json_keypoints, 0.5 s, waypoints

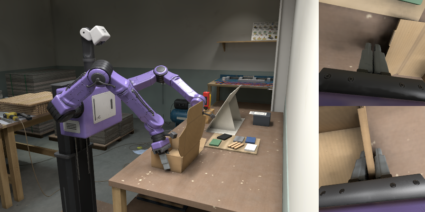R 532 -89 24, 38 -11 -92, -3 -99 11, 18. L 545 327 30, 0 -5 -100, -1 -100 5, 7. Base. Camera 972 -1110 574, -41 88 -23, 91 42 -1
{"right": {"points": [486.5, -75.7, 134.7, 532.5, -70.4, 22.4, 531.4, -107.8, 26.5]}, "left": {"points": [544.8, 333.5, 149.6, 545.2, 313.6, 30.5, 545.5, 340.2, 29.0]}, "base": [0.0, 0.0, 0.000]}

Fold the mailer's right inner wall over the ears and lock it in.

{"right": {"points": [484.9, -74.9, 118.4, 534.2, -66.1, 6.3, 533.5, -117.2, 14.0]}, "left": {"points": [548.5, 332.7, 148.6, 548.1, 312.8, 29.4, 548.3, 341.1, 28.0]}, "base": [-0.3, 0.0, -0.001]}
